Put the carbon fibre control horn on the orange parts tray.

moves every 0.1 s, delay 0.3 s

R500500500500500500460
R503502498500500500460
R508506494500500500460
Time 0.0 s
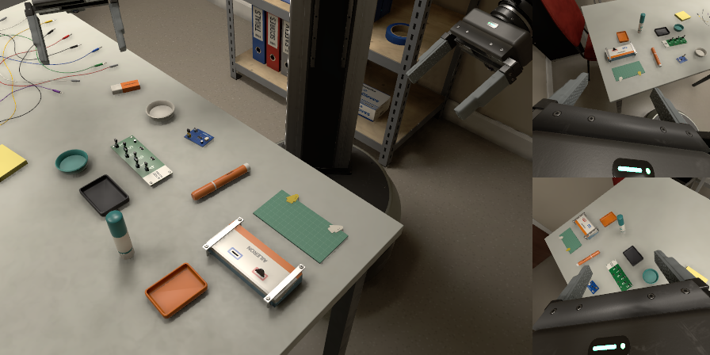C546 R428611424523567430405500469110e386526516 L561609396428559464467517593110e664592436

R516513486500500500460
R525519477500500500460
R532524471500500500463
R534524468
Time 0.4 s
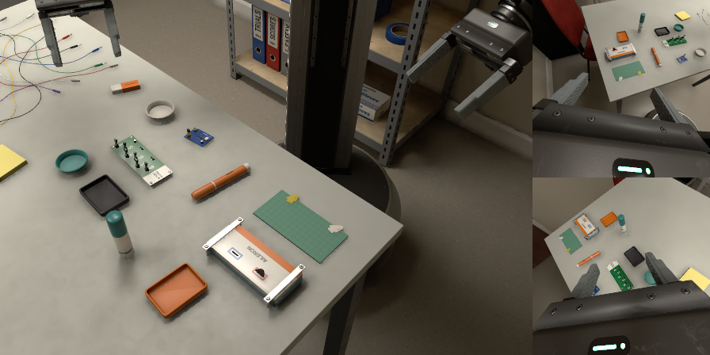C546 R431614421523567430405500469067e384532513 L561609396428559464467517593110e664592436

R535522466501500500500
R536520465501498501500
R537519465503496502500
R538519465505493504500e529548440
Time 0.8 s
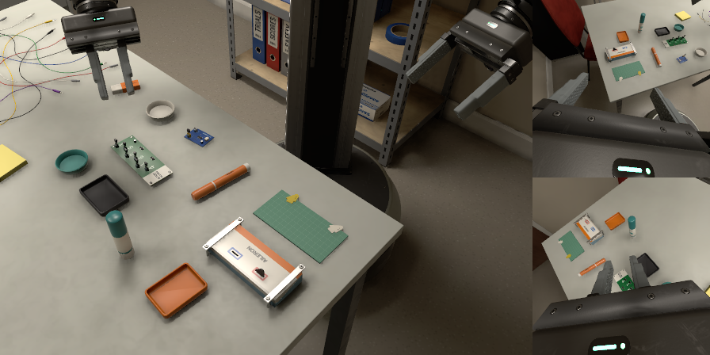C546 R445624408523567430405501469030e382567499 L560609396428560464467517593110e664592436

R538518464506491505500
R537517464507490505500
R536516464507489505500
R536516464507488505500
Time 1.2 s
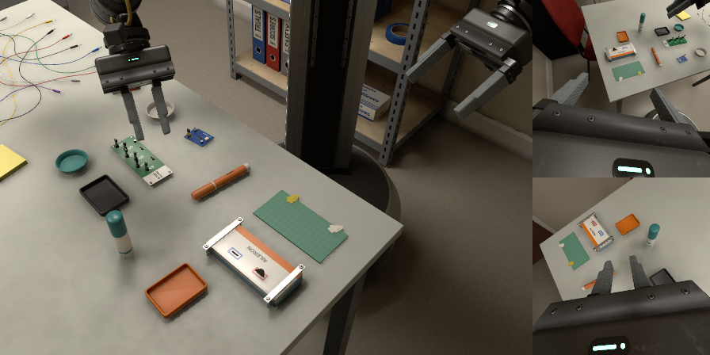C546 R461632393526572436408499460030e394590475 L561609396428560464467517593110e664592436

R536517464508488505500
R535517464508489505500
R535518465508489505500
R535519465507489505500
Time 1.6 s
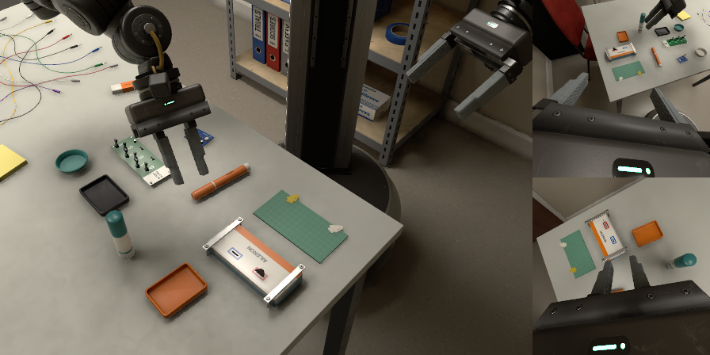C546 R476639377531581450417498445030e411595452 L561609396428560464467517593110e664592436

R533521466506490504500
R529524470505492503500
R522524477503494503500
R513519486502497502500
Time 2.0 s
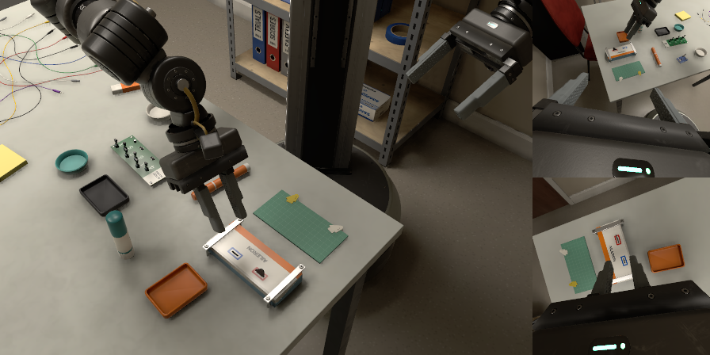C546 R493648361533588466428500431030e430594434 L561609396428559464467517593110e664592436

R506511493501499501500
R501505498
R499501499499500500500
R499500500
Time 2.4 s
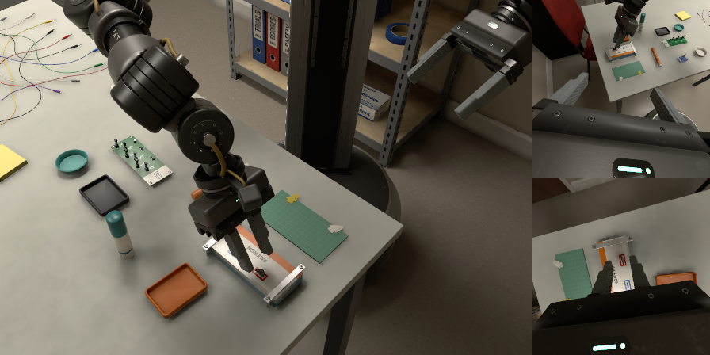C546 R498655355532590470431500427030e442593427 L561609396428559464467517593110e664592436

hold
hold
R500503499
R501509499
